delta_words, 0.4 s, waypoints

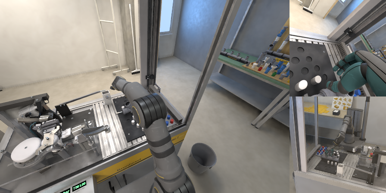R -81 525 608, 4 100 3, 51 -4 86, 26, tips 13 20 105, 18 58 105, 3 59 106. Base. Camera 618, 0 65 76, 100 0 0

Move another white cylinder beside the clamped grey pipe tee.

R right 7 up 16 near 75 ccw 1 close 1t500501499i500499500m500500500 B500500500
